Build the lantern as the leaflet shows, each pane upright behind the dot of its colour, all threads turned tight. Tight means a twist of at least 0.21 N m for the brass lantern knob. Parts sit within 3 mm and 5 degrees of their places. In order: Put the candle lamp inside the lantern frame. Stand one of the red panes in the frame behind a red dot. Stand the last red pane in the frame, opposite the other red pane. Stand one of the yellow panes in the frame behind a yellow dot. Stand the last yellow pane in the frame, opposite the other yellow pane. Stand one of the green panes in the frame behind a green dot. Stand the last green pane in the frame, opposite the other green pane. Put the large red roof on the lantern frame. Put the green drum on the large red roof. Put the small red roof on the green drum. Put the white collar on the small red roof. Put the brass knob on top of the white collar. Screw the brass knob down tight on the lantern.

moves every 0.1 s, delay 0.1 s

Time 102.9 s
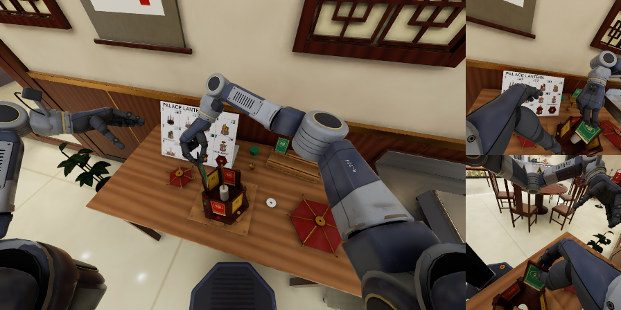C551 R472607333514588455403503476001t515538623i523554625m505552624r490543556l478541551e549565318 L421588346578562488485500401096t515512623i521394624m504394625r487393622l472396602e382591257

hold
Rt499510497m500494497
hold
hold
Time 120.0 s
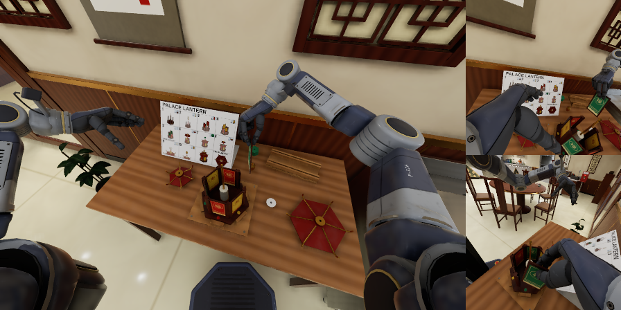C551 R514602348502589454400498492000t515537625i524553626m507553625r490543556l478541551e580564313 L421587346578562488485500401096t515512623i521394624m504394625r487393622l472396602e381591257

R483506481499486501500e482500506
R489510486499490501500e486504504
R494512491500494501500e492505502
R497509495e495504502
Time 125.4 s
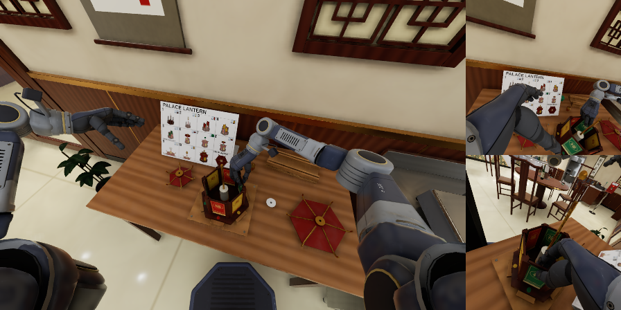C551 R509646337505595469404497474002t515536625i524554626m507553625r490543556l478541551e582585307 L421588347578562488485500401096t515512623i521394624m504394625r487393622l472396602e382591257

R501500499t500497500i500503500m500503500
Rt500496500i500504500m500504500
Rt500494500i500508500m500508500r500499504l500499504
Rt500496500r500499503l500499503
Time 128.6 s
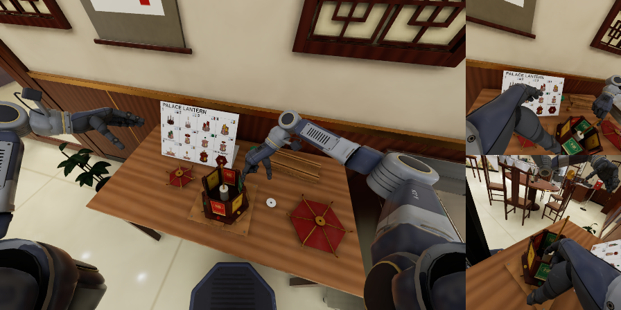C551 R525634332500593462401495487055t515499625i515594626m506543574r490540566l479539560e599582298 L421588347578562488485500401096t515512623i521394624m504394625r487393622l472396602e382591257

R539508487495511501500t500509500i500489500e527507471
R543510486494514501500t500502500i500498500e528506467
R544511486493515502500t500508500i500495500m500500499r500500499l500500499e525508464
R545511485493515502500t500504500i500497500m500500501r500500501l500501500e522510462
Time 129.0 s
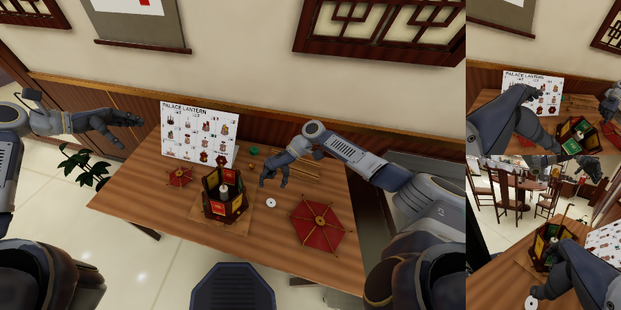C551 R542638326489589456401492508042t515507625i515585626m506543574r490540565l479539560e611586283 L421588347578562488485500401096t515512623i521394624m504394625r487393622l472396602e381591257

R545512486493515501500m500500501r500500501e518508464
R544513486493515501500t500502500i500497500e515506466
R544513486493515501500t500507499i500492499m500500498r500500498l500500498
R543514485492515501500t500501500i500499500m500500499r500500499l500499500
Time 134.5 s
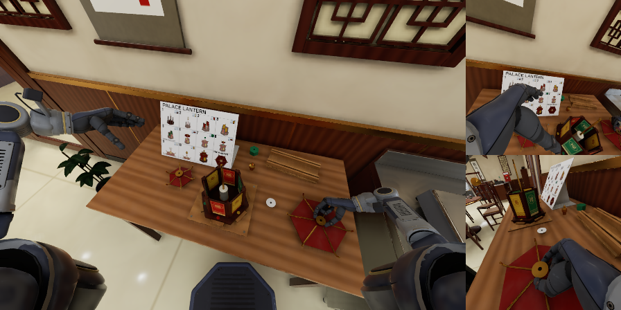C551 R592669307449571451431500572018t514523624i515569625m507544569r490540561l479540555e616600251 L421588347578562488485500401096t515512623i521394624m504394625r487393622l472396602e381591257

R489457502t502510498i501490498m500500497r500501497l500501498e511484485
R483452504t502512497i501488497m500500497r500501497l500501498e510484486
R478451505t502515497i502486496m500500497l500501498e509484490
R474452506t502517496i503484495m500501498r500501498l500501498e508484494
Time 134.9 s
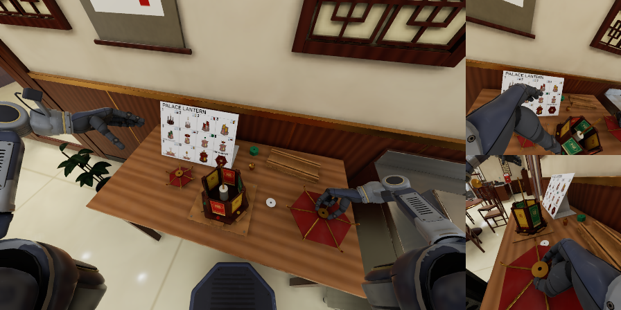C551 R585650309450571451431501572018t515523624i515568625m507544565r490541557l478541553e620592244 L421588347578562488485500401096t515512623i521394624m504394625r487393622l472396602e381591257

R473453507t502519495i503482494m500501498e507485497
R471455507t502521494i503480494m500501499r500501499e506486501
R469456507r499502499e506486505
R467457507e505486509
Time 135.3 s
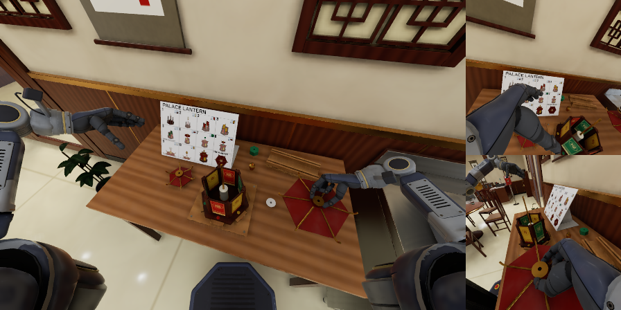C551 R572630312450571451431501572018t515523624i516568625m507545563r490542556l478542551e623585244 L421588347578562488485500401096t515512623i521394624m504394625r487393622l472396602e381591257

R466458508500500501500e504486513
R464460508e504485516
R463462509e503485520
R461463509e501485524
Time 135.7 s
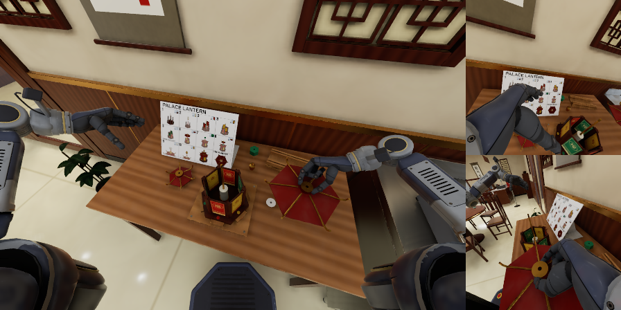C551 R556612316450571451431501572018t515524624i516568625m507545563r489543556l478542551e625578250 L421587347578562488485500401096t515512623i521394624m504394625r487393622l472396602e381591257

R459465510e499485528
R458469510e497485531
R456471510e494486534
R454475511e491485537
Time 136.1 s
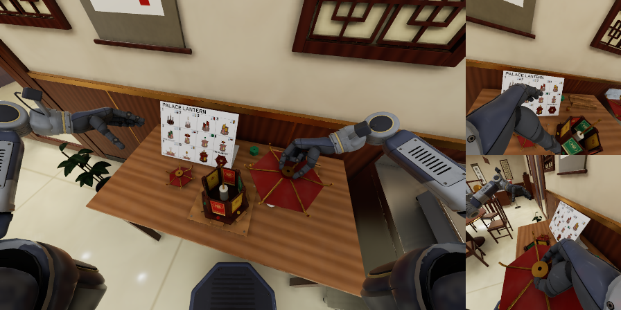C551 R538599321450571451431501572018t515524624i516568625m507545563r489543556l478542551e624572263 L421587347578562488485500401096t515512623i521394624m504394625r487393622l472396602e381591257

R453479511e487484540
R451483512e484487540
R450488512t504520495i502480494e479488542
R449495513e475490542
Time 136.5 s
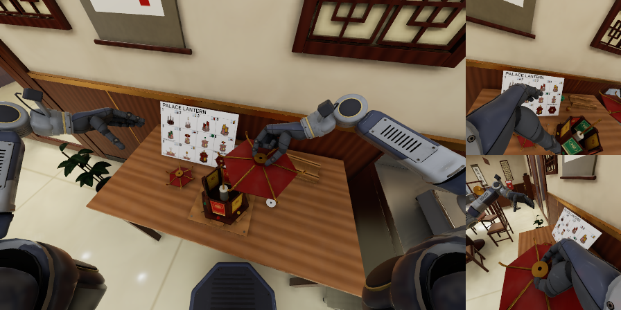C551 R516592327450571451430501572018t515524624i516568625m507545563r489543556l478542551e618565281 L421588347578562488485500401096t515512623i521394624m504394625r487393622l472396602e381591257

R450502513e473493539
R454510511e471499535
R462515509e475503527
R476517506e481506518
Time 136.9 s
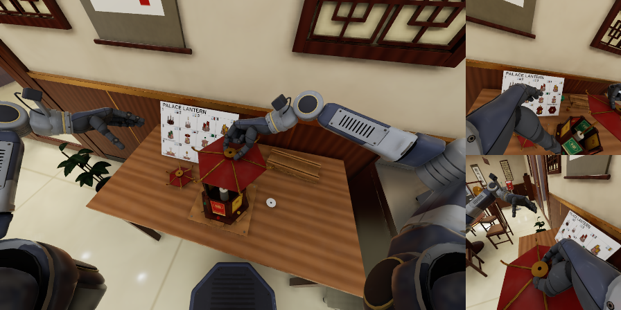C551 R496595332450571450430501572018t516524624i515568625m507545563r489543556l478542551e606564296 L421588347578562488485500401096t515512623i521394624m504394625r487393622l472396602e382591257

R489516503t501521494e489509509
R497511501500500500500e495506504
R500505499
hold
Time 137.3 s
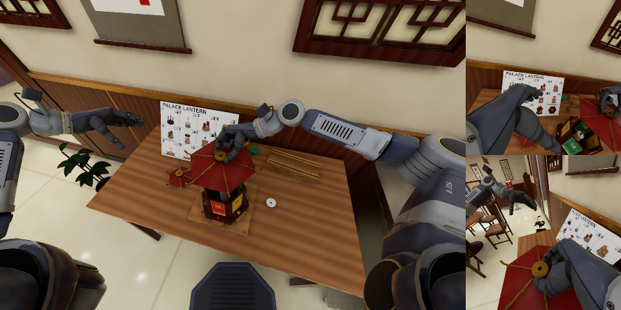C551 R492600333450571450430501572018t516524624i515568625m507545563r489543556l478542551e603566299 L421587346578562488485500401096t515512623i521394624m504394625r487393622l472396602e381591257

hold
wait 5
R502499499
hold
hold
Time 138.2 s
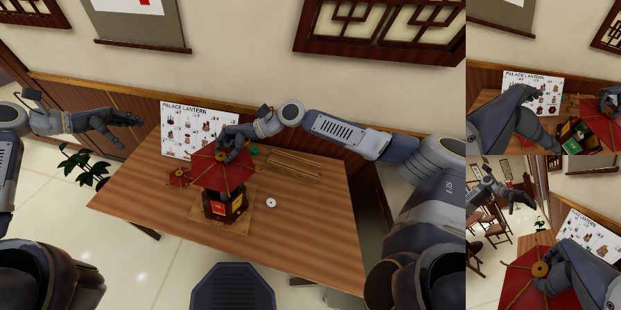C551 R493600333450571450430501572018t516524624i515568625m507545563r489543556l478542551e603566298 L421587347578562488485500401096t515512623i521394624m504394625r487393622l472396602e381591257

hold
R501500498500499501500
R501501498500497502500
R501502499
R501503499
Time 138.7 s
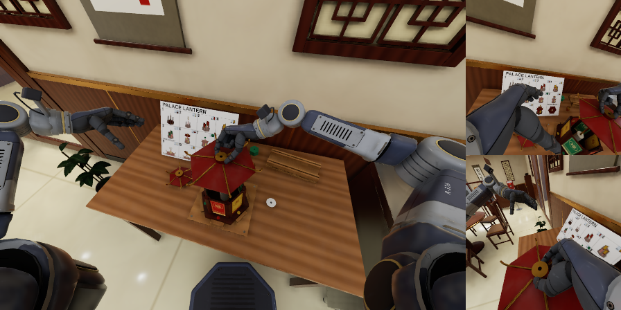C551 R493601333450570449429500570018t516524624i515568625m507545563r489543556l478542551e603568298 L421587347578562488485500401096t515512623i521394624m504394625r487393622l472396602e381591257

R501504499
R501505499t501520494
R501505499
R501505499
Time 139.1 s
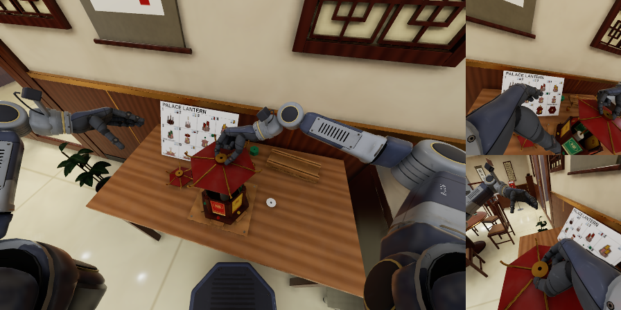C551 R492603333450570449428500570018t515524624i515568625m507545563r489543556l478542551e603570298 L421587347578562488485500401096t515512623i521394624m504394625r487393622l472396602e381591257

R502505498
R502504498
R501503499
hold
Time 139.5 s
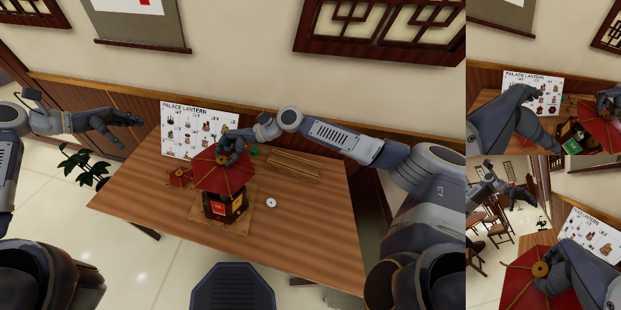C551 R493605333450570449429499570017t515524624i515568625m507545563r489543556l478542551e603571298 L421587347578562488485500401096t515512623i521394624m504394625r487393622l472396602e381591257

hold
hold
R501510498
R501522498e498514498
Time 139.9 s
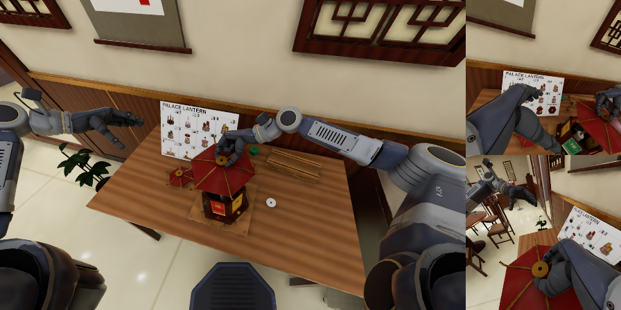C551 R492606333450570449428499570018t515524624i515568625m507545563r489543556l478542551e603573298 L421587347578562488485500401096t515512623i521394624m504394625r487393622l472396602e381591257

R502532499501499500500e496518498
R502537499e495522497
R501539499e494524496
R501538499e494523496
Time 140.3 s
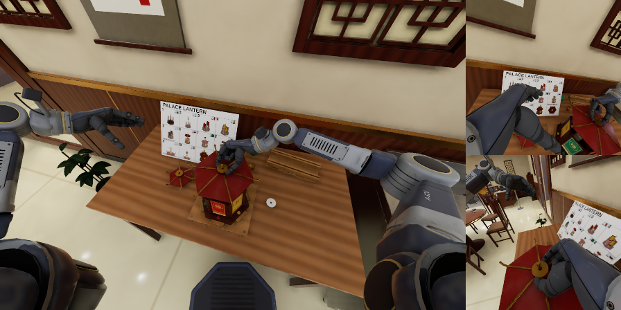C551 R493621333450570449428499569017t515524624i515569625m507545563r489543556l478542551e601582296 L421588347578562488485500401096t515512623i521394624m504394625r487393622l472396602e382591257

R501531499e495518496
R501522498e496513497
R501511498
hold
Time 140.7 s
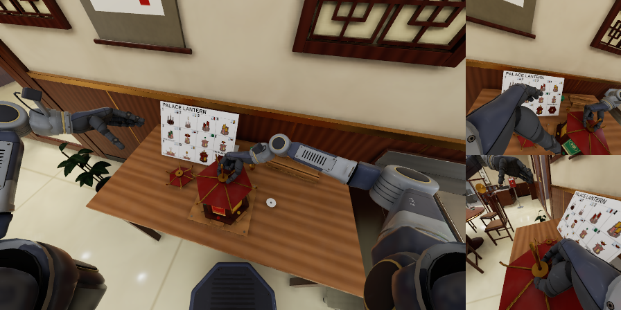C551 R492633333450570449428499569017t515524624i515569625m507545563r489543556l478542551e599588295 L421588347578562488485500401096t515512623i521394624m504394625r487393622l472396602e381591257

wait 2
Rt501510498i502489498
Rt501500500i500500501
Rt500498500i500501500
R501499499t500497500i500502500
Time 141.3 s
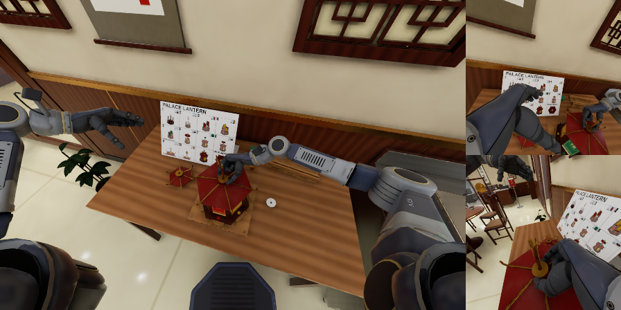C551 R493633333450570449428499569020t515523624i515570626m507545563r489543556l478542551e599588295 L421587347578562488485500401096t515512623i521394624m504394625r487393622l472396602e381591257

Rt500497500i500503499
Rt500493500i500508499m500499503r500499502l500500501
Rt500488500i500514499m500500506r501496503l500500503
Ri500511500m500500506r500499505l500499504
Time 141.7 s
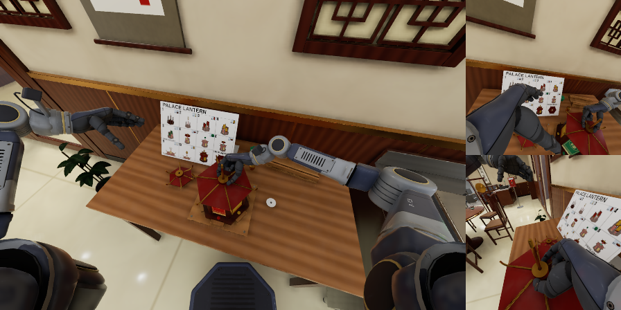C551 R493633333450570449428499569028t515517624i515576625m507544565r490542557l478542552e599588295 L421588347578562488485500401096t515512623i521394624m504394625r487393622l472396602e381591257

Rm500500506r500499503l501498506
Rm500499505r500501505l501498504
Rm500499504l501499503
Rr500501503
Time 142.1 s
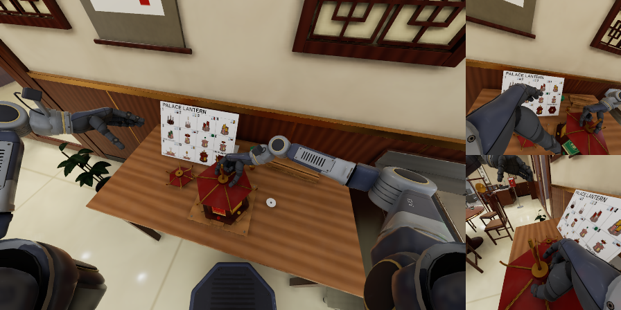C551 R493633333450570449428499569040t515509624i515585625m507544573r490541563l478540558e599588295 L421588347578562488485500401096t515512623i521394624m504394625r487393622l472396602e381591257

R504495502r500500502l500500501
R509489507
R515486513r500499501
R520486519r500499501
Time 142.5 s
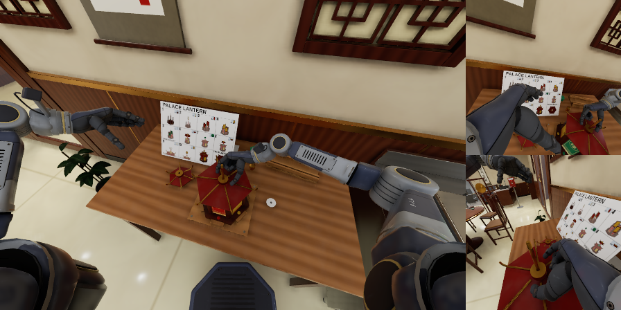C551 R495631335450570449428499569040t515509624i515585625m507543574r490541565l478539559e600586295 L421588347578562488485500401096t515512623i521394624m504394625r487393622l472396602e381591257

R524489524500504500500
R527491527500510498500e508489498
R527494528500514497500e510486497
R525498528500516497500e509489496
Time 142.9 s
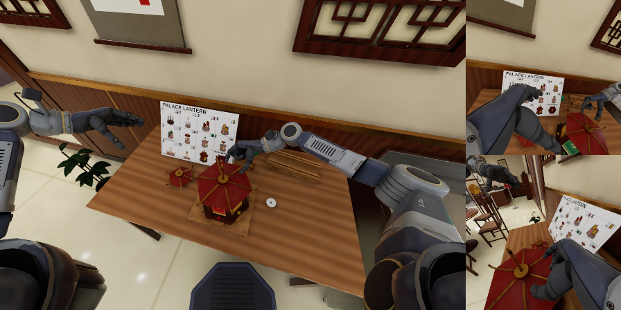C551 R505626347447571454435500576040t515509624i515585625m507543574r490540566l478539559e604582294 L421588347578562488485500401096t515512623i521394624m504394625r487393622l472396602e381591257

R522502526500517497500e508491496
R520504526501518496500e506488499
R519506527501518496500e504487501
R518509526500517496500
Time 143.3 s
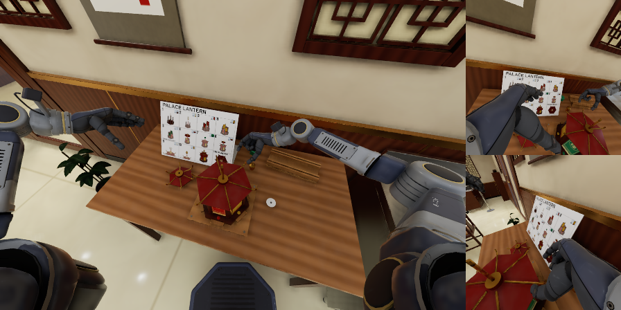C551 R514628360441574469457503590040t515509624i515585625m507543574r490540566l478539559e606577293 L421588347578562488485500401096t515512623i521394624m504394625r487393622l472396602e381591257

R517511526500517496500
R516513526501518497500
R515514525501518497500
R514516524500517496500e490478514
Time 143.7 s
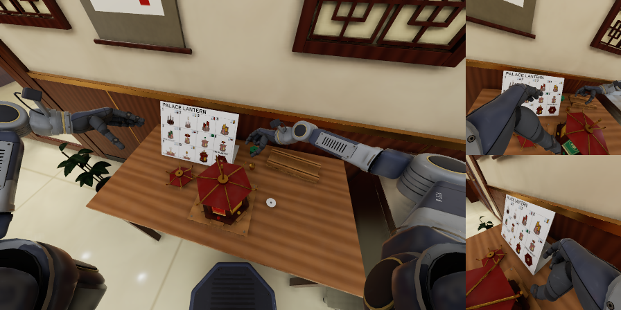C551 R522633372438577485482505598040t515509624i515585625m507543574r490540566l478539559e606572295 L421588347578562488485500401096t515512623i521394624m504394625r487393622l472396602e381591257

R514517525500518496500
R512518525501518496500
R511517521501516496500e472471525
R509513516500513497500e473478520
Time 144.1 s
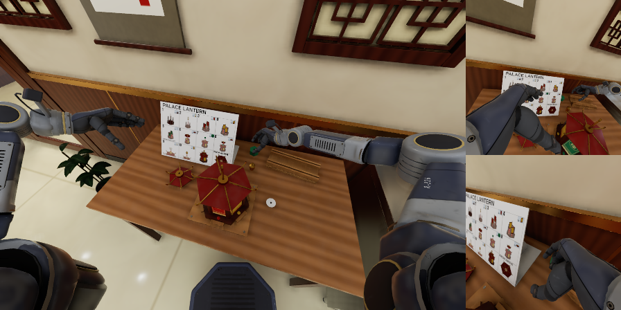C551 R527642384441581501508504600040t515509624i515585625m507543574r490540566l478539559e596560304 L421588347578562488485500401096t515512623i521394624m504394625r487393622l472396602e381591257

R506511513500511498500e480492513
R505511512500510499500e491512506 Le500498501
R507516514500512498500e498533500
R509522518500516497500e495542499
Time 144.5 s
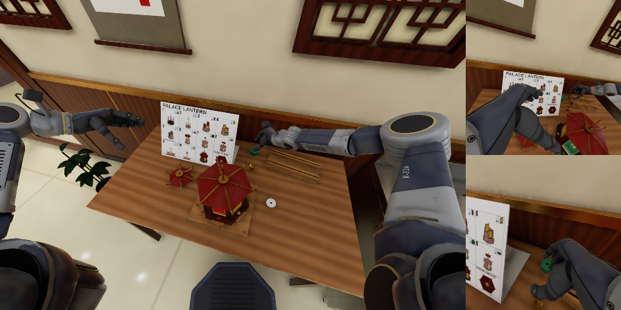C551 R530647391445583510524504597040t515509624i515585625m507543574r490540566l478539559e592564307 L421588346578562488485500401096t515512623i521394624m504394625r487393622l472396602e381591256

R509525520501518496500e485540503
R508526518501518496500
R506528515501517497500
R505529513501515497500
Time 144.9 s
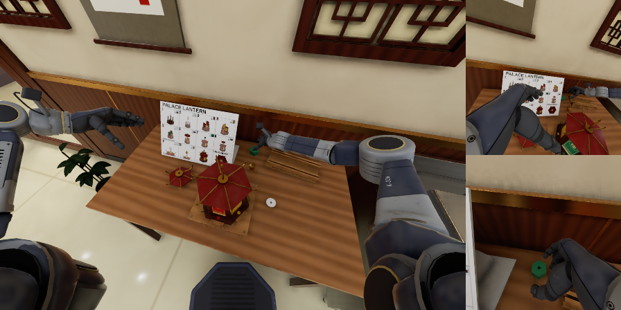C551 R534658399454585524548502588040t515509624i515585625m507543574r490540566l478539559e584579308 L421587346578562488485500401096t515512623i521394624m504394625r487393622l472396602e381590256

R504525508500510497500
R503519503500506499500e480512503
R502511501
R500506499501501500500
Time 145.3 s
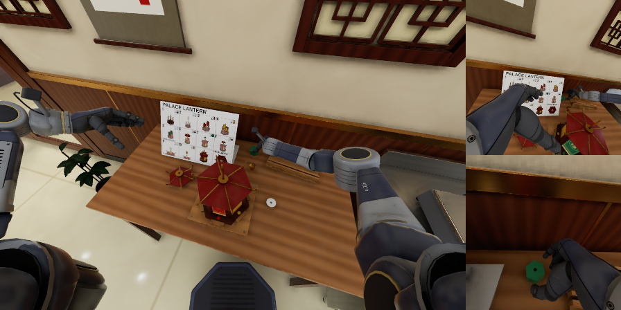C551 R535669403460587529560501580040t515509624i515585625m507543574r490540566l478539559e577586309 L421588346578562488485500401096t515512623i521394624m504394625r487393622l472396602e381591256

hold
hold
hold
hold
hold
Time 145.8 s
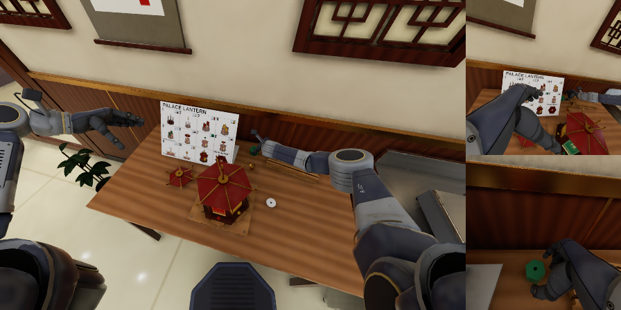C551 R535670403460586530560500580040t515509624i515585625m507543574r490540566l478539559e576587309 L421588346578562488485500401096t515512623i521394624m504394625r487393622l472396602e381591256

R499503504
R496508509499499500500
R496512509
R497513507
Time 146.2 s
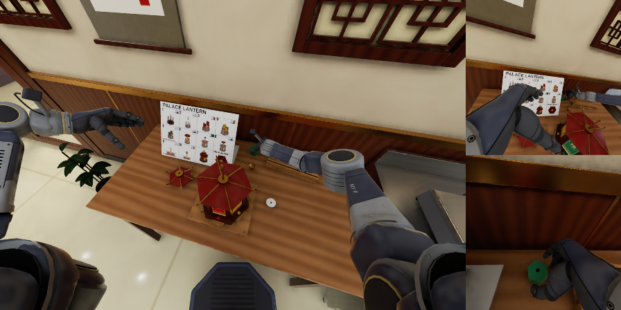C551 R534673407460587529559501581040t515509624i515585625m507543574r490540566l478539559e569589310 L421588346578562488485500401096t515512623i521394624m504394625r487393622l472396602e381591256

R499513503
R500511499
R501506498
hold
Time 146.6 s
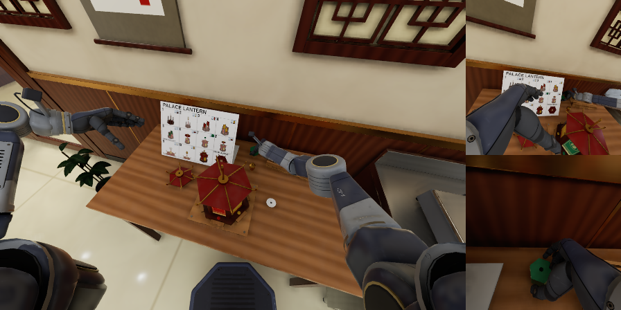C551 R533678408460587529559501581040t515509624i515585625m507543574r490540566l478539559e563593309 L421588346578562488485500401096t515512623i521394624m504394625r487393622l472396602e381591256

hold
hold
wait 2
R501498497
hold
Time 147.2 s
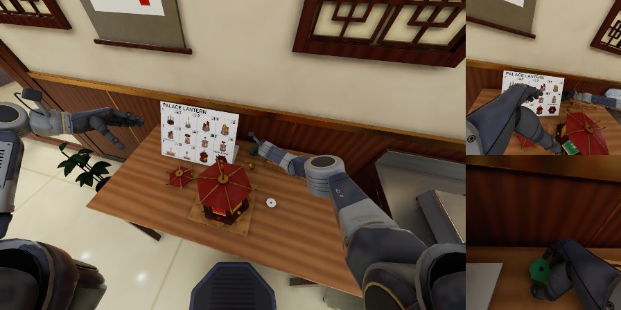C551 R533678408460587529559501580040t515509624i515585625m507543574r490540566l478539559e563593309 L421588346578562488485500401096t515512623i521394624m504394625r487393622l472396602e381591256

R501498497
hold
hold
Rt500505500i500495500
Rt500506500i500494500
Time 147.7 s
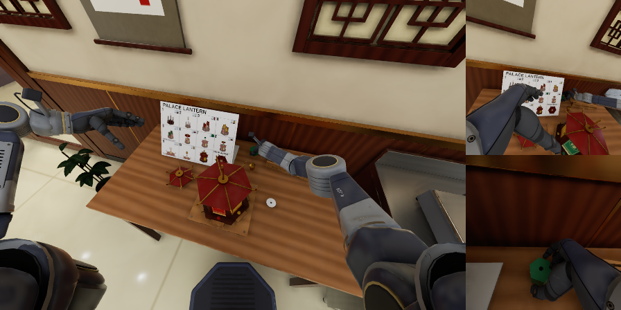C551 R533678408460587529559501580040t515509624i515585625m507543574r490540566l478539559e564593309 L421588346578562488485500401096t515512623i521394624m504394625r487393622l472396602e381591256

Ri500495500
Rt500504500i500495500
Ri500495500
Rt500503500i500495500
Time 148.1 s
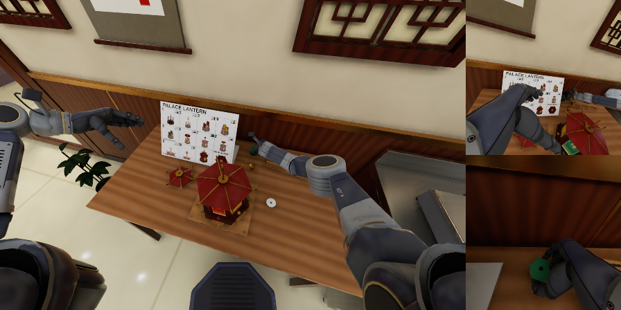C551 R533678408460587529559501580030t515515624i515578625m507543574r490540566l478539559e564593309 L421588346578562488485500401096t515512623i521394624m504394625r487393622l472396602e381591256

Rt500499500i501500500
Rt501505500i501495500r500500499l501500500
Rt501512499i501488498m500500497r500500497l501500498
Rt501518498i501483497
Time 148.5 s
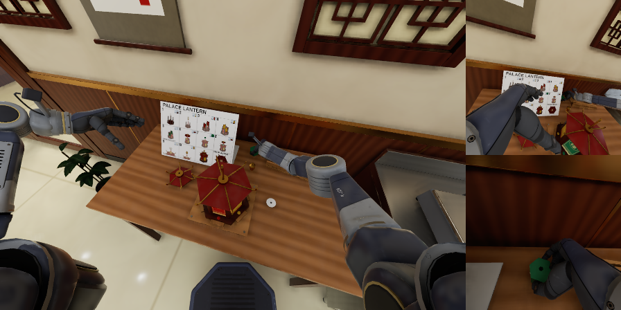C551 R533678408460587529559501580028t515516624i515575625m507543574r490540565l479539559e564593309 L421588346578562488485500401096t515512623i521394624m504394625r487393622l472396602e381591256

R501497498t501517497m500500497r500500497l501500497
R500489498500499500500t501519497i502482497m500500497r500500497
R499479496500498500500i502482496m500500497r500500497l501500498
R497469490501495500500t501518497m500500497r500500497l500500498e530476504
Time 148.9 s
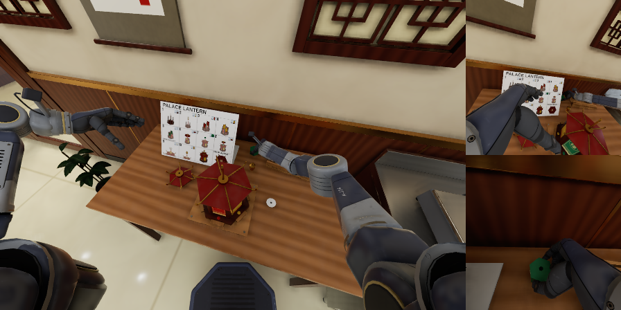C551 R533675408460587529559501581027t515517624i515575625m507543569r490540561l479540556e568590310 L421588346578562488485500401096t515512623i521394624m504394625r487393622l472396602e381591256

R494462484501492500500m500500497l500500498
R491460478500488500500m500500497r500501497l500500498
R488460474499484500500
R487462472499482500500m500501498l500501498e527466497
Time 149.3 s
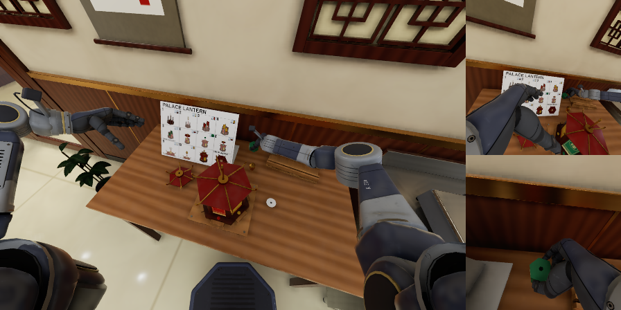C551 R529659400456587523547500589027t515517624i514574625m507543565r490540558l479540553e584577309 L421588346578562488485500401096t515512623i521394624m504394625r487393622l472396602e381591256

R486464471500481501500e522464497
R485465470500481501500m500501498r499501499e515462498
R484465470499481500500e511458498
R484465470499481500500t500518496r500501499l500501499e505455497
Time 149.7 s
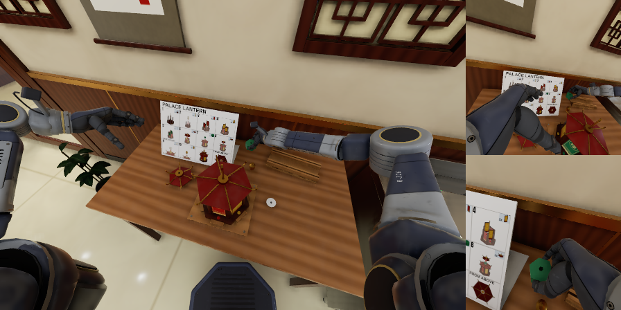C551 R523644388452587511521500598027t515517624i514574625m507545563r490541557l479541552e592561307 L421588346578562488485500401096t515512623i521394624m504394625r487393622l472396602e381591256

R484466469500482501500e505461495
R483466469500482501500e508473492
R482467468500481500500t501518497r500501499
R481467468500481500500
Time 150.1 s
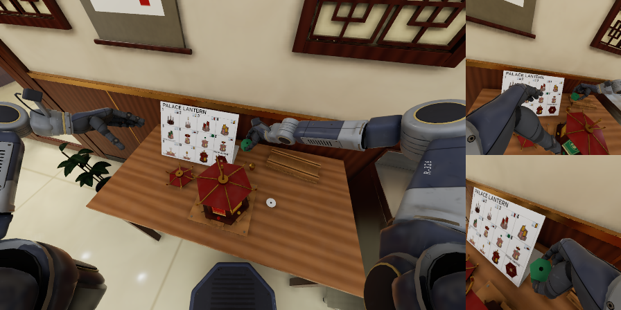C551 R516629375451587497494500600027t514517624i514574625m507545563r490542556l478542551e596547304 L421588346578562488485500401096t515512623i521394624m504394625r487393622l472396602e381591257

R481468467500482501500
R482468467500482501500
R482469467500481500500e509508494
R482471466500481500500e506506496
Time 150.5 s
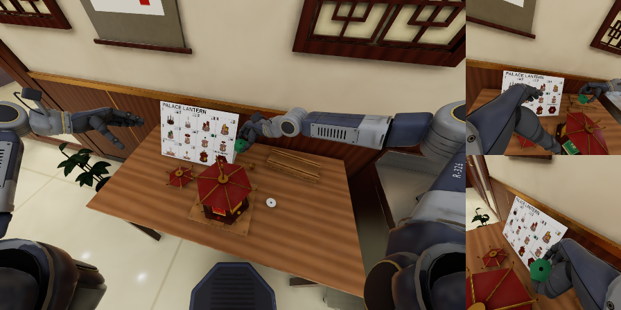C551 R507615360453587484467500594027t514517624i514574625m507545563r490543556l478542551e602548299 L421587347578562488485500401096t515512623i521394624m504394625r487393622l472396602e381591257

R481472465500482501500e503504498
R481473465499482501500
R481475465499483500500
R481482466500485500500
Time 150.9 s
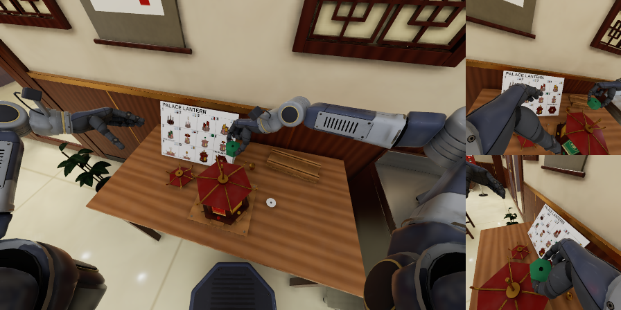C551 R499603345459587471443500582027t514517624i514574625m507545563r490543556l478542551e602549299 L421587347578562488485500401096t515512623i521394624m504394625r487393622l472396602e381591257

R483489469500489500500e495497504
R488498477500493500500
R494506487
R499507494500499501500
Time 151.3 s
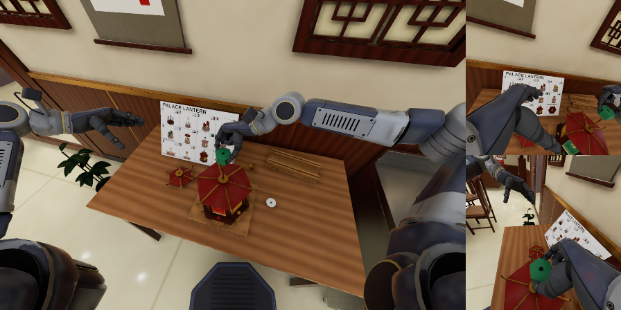C551 R493600334465587466431500573027t514517624i514574625m507545563r490543556l478542551e601549300 L421588347578562488485500401096t515512623i521394624m504394625r487393622l472396602e381591257

R500504497
hold
hold
hold
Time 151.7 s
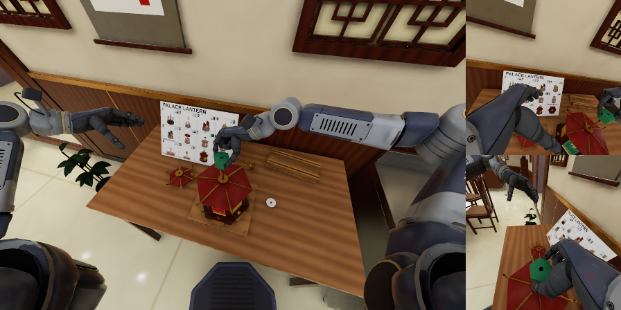C551 R492602333464587466431500572027t514517624i514574625m507545563r490543556l478542551e601550300 L421588347578562488485500401096t515512623i521394624m504394625r487393622l472396602e381591257

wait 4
R502500500
hold
hold
hold
R500500499499499500500
